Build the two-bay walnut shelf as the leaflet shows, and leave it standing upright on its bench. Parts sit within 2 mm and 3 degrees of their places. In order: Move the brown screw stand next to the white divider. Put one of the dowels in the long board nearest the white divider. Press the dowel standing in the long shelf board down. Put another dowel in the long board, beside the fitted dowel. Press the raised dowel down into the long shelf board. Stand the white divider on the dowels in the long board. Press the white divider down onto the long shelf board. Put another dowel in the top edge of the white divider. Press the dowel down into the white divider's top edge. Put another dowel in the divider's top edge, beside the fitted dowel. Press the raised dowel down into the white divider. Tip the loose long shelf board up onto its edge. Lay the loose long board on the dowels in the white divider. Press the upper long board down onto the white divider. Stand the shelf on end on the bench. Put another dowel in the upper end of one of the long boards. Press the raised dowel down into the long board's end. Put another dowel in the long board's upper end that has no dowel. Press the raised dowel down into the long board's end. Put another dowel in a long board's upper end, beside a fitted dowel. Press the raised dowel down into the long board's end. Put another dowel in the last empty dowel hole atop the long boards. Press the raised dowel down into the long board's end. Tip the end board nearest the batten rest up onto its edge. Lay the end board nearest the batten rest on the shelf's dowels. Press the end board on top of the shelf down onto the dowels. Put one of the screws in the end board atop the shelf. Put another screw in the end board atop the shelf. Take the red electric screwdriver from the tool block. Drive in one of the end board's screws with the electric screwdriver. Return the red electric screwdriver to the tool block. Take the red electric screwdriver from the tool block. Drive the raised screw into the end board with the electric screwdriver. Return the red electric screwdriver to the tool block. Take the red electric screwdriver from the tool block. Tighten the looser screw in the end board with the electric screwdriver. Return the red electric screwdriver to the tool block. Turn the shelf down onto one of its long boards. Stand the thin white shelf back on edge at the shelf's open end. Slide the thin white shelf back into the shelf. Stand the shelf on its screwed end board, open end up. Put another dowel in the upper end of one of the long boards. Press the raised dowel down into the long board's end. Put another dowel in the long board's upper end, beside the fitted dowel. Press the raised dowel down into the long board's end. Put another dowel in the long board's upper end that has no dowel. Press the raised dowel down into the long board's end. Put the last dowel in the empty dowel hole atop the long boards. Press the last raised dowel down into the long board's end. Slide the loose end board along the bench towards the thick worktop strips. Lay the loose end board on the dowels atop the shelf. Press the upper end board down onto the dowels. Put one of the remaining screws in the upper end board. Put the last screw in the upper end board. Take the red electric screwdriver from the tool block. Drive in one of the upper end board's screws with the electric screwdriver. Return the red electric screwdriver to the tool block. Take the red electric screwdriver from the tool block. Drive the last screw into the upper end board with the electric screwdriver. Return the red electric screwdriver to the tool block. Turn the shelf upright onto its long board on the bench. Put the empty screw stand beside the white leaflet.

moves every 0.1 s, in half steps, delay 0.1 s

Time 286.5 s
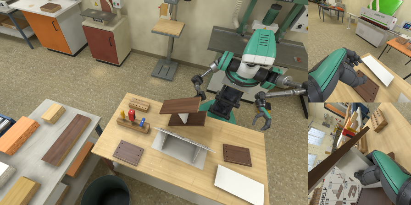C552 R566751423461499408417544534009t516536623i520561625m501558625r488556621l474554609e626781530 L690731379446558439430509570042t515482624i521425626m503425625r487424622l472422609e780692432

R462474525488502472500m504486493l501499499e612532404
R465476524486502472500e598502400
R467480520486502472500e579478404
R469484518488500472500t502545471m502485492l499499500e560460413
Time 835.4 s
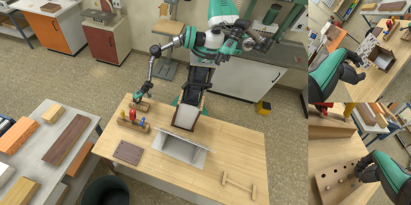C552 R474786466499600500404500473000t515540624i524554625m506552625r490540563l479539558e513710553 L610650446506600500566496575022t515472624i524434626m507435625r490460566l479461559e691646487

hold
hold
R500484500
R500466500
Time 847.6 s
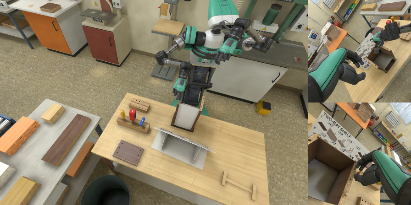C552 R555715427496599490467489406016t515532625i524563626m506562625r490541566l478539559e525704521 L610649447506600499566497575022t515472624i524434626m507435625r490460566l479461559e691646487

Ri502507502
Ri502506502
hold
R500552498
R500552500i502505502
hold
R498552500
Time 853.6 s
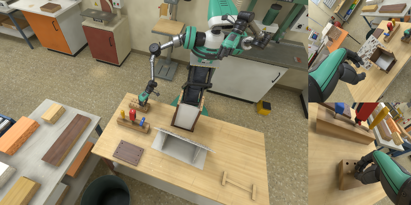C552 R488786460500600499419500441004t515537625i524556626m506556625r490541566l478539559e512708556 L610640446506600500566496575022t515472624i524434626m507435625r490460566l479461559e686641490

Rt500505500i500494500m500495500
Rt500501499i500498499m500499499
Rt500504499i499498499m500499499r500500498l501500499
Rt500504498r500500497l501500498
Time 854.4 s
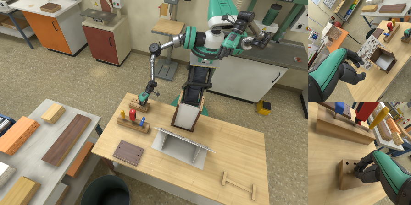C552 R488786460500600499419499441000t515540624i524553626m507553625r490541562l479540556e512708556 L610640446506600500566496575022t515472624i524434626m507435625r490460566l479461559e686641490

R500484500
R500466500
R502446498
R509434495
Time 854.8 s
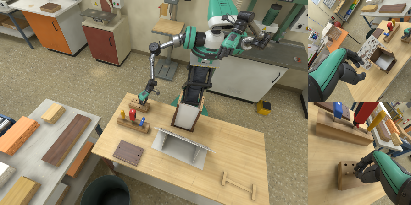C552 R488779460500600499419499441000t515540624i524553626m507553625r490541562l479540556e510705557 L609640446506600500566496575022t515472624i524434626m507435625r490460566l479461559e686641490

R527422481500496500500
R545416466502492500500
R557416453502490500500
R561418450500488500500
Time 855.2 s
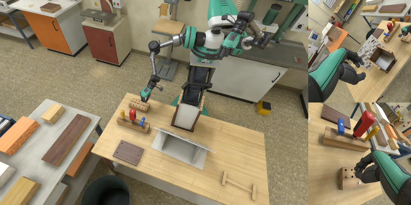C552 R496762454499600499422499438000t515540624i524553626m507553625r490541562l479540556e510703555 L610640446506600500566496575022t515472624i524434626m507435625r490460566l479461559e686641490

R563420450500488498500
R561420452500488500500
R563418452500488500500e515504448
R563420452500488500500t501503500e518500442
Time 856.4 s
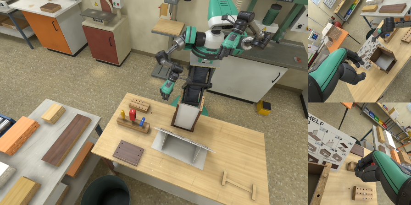C552 R536712421500600500440500420000t515542624i524551625m507552625r490541562l479540556e528699516 L610640446506600500566496575022t515472624i524434626m507435625r490460566l479461559e686641490

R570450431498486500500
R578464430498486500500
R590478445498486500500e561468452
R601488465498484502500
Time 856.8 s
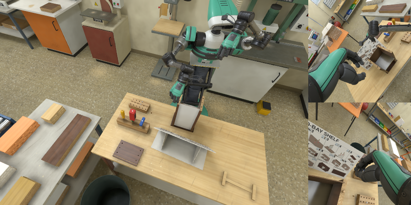C552 R552704407501600500449501414000t515542624i524551625m507552625r490541562l479540556e542691503 L610640446506600500566496575022t515472624i524434626m507435625r490460566l479461559e686641490

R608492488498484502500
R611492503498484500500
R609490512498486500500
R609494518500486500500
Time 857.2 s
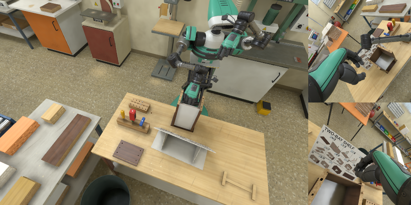C552 R576702406500600499459499409000t515542624i524551625m507552625r490541562l479540556e551691498 L610640446506600500566496575022t515472624i524434626m507435625r490460566l479461559e686641490

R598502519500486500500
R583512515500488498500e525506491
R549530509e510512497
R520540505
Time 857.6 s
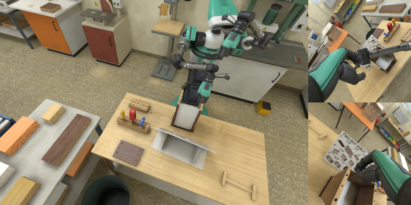C552 R593704409500600499467499406000t515542624i524551625m507552625r490541562l479540556e556693496 L610640446506600500566496575022t515472624i524434626m507435625r490460566l479461559e686641490

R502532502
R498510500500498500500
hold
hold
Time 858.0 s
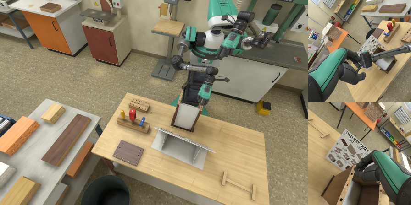C552 R593709409500600499468499405000t515542624i524551625m507552625r490541562l479540556e555695497 L609640446506600500566496575022t515472624i524434626m507435625r490460566l479461559e686641490

hold
hold
R487480506t500501499i500499500m499500500
R470464514500496500500t500497499i500504500m500504500r500500501l500499501
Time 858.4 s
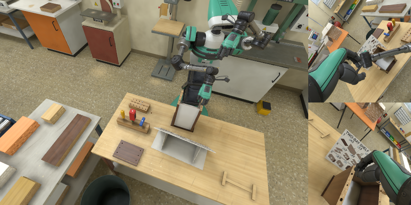C552 R592707410500600500468500405000t515542624i524552625m506552625r490541562l479540556e555694497 L610640446506600500566496575022t515472624i524434626m507435625r490460566l479461559e686641490

R438470528500490500500t500492500i501508500m500508500r500500502l500499503
R410488540500486500500t500490501i501509500m500509501r500499503
R395498549500486500500i500507501m500506501r500500502
R393500548502486500500i499503500r500500502
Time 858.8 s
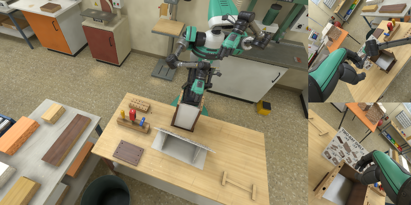C552 R576703417500600499476499403013t515533624i524560625m506561625r490540565l478539559e541697504 L610640446506600500566496575022t515472624i524434626m507435625r490460566l479461559e686641490

R395500547502484500500i499501500
R397500547502484500500e427504567
R397500547502486500500
R397498547500486498500
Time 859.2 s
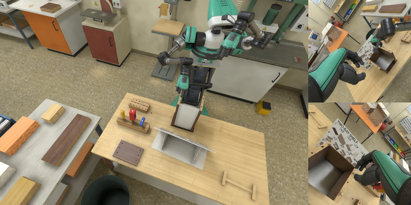C552 R553704427499600500486499401015t515532625i523561625m506562626r490540566l479539559e526699518 L610640446506600500566496575022t515472624i524434626m507435625r490460566l479461559e686641490

R397500547500484498500
R395502549502484500500
R395508547502486500500
R399518545500486500500
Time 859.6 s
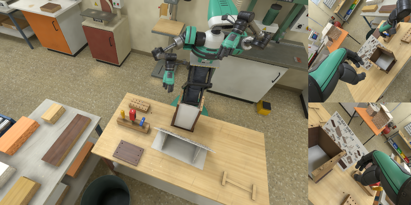C552 R531704438500600500498500400015t515532625i523561625m506562626r490540566l479539559e516698533 L609640446506600500566496575022t515472624i524434626m507435625r490460566l479461559e686641490

R408536542500486500500
R418558538502486500500
R436582528502490500500
R455598520500492500500
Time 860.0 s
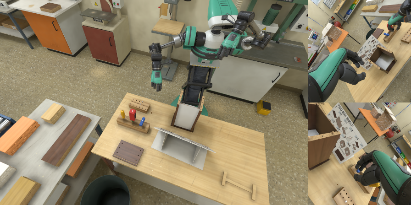C552 R514716446500600500507500400015t515532625i523561625m506562626r490540566l479539559e510698547 L610640446506600500566496575022t515472624i524434626m507435625r490460566l479461559e686641490

R470608514500492500500
R479610509500494500500e496506532
R485612508500494500500
R487612506500494500500
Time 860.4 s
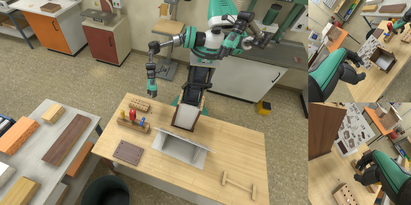C552 R508739448500600500513500401015t515532625i523561625m506562626r490540566l479539559e509700555 L610640446506600500566496575022t515472624i524434626m507435625r490460566l479461559e686641490

R491614505500494500500
R489612505500494500500
R491608505500494500500
R491602505
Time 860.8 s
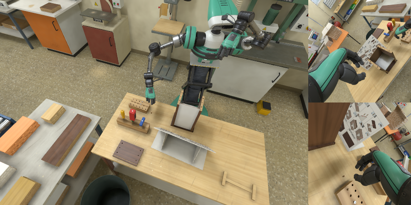C552 R506764449500600501517501401015t515532625i523561625m506562626r490540566l479539559e512708555 L610640446506600500566496575022t515472624i524434626m507435625r490460566l479461559e686641490

R496588503498498502500
R498576502
R498564500500498500500
R500554500
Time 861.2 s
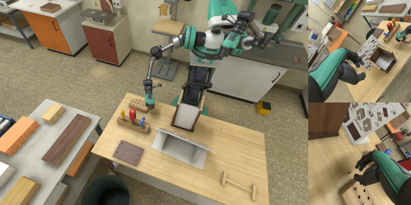C552 R505781449500600500519500402015t515532625i523561625m506562626r490540566l479539559e516715553 L610640446506600500566496575022t515472624i524434626m507435625r490460566l479461559e686641490

R500530500
R500510502
hold
hold
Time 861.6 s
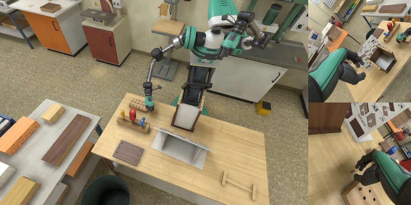C552 R505785450500600501519500402015t515532625i523561625m506562626r490540566l479539559e517717552 L610640446506600500566496575022t515472624i524434626m507435625r490460566l479461559e686641490

hold
hold
R501514492
R504528484
R504532486
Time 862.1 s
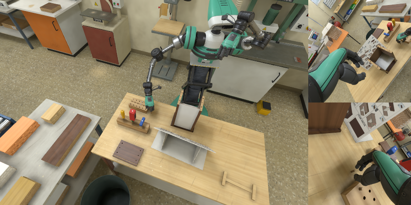C552 R505787449500600501519501402015t515532625i523561625m506562626r490540566l479539559e518719550 L610640446506600500566496575022t515472624i524434626m507435625r490460566l479461559e686641490

R501528490498500502500
R501528496
R500524500
hold
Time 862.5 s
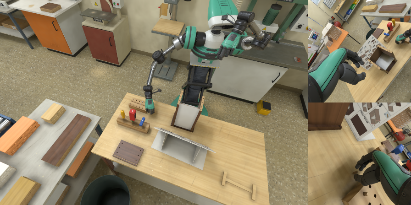C552 R506793447500600500519500402015t515532625i523561625m506562626r490540566l479539559e521722547 L610640446506600500566496575022t515472624i524434626m507435625r490460566l479461559e686641490

hold
R500500500
hold
Rt500504500i500497500m500497500
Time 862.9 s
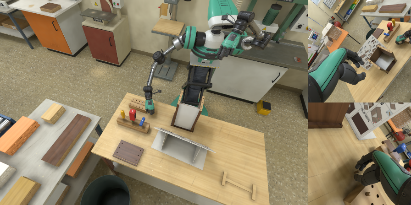C552 R506794447500600500519500402015t515532625i523561625m506562626r490540566l479539559e521722547 L610640446506600500566496575022t515472624i524434626m507435625r490460566l479461559e686641490

Rt500506500i500495500m500494500
Rt500506500i500495500
Rt500506500i500495500m500494500
Rt500506500i500495500m500494500
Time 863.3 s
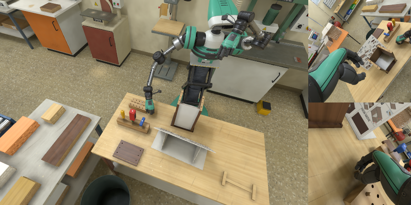C552 R506794447500600500519500402004t515537625i524557626m506556626r490540566l479539559e521722547 L610640446506600500566496575022t515472624i524434626m507435625r490460566l479461559e686641490

Ri500494500
Rt500505498i500498499m500499499
Rt500505497m500499498r500500497l500500498
hold
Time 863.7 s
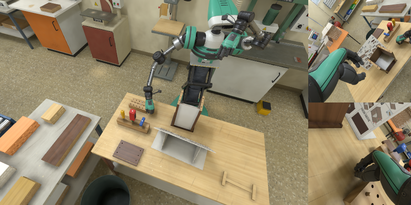C552 R506794447500600500519500402000t515540625i524554626m506553626r490540566l479539559e521722547 L610640446506600500566496575022t515472624i524434626m507435625r490460566l479461559e686641490

Ri499499499l501500497
Rt500504499r499501498l501501498
hold
hold
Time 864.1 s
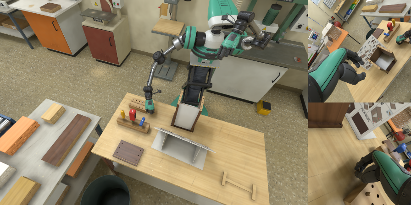C552 R506794447500600500519500402000t515541624i524555625m506553625r490541562l479540556e521722547 L610640446506600500566496575022t515472624i524434626m507435625r490460566l479461559e686641490

R500488500
R500476500
R500470500
R500470500
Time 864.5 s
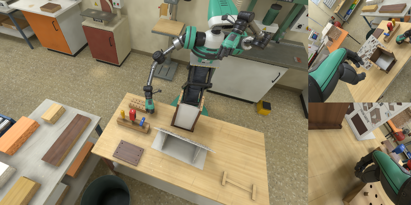C552 R506791447500600500519500402000t515541624i524555625m506553625r490541562l479540556e520720548 L610640446506600500566496575022t515472624i524434626m507435625r490460566l479461559e686641490

R500472500
R500474500
hold
R500494500
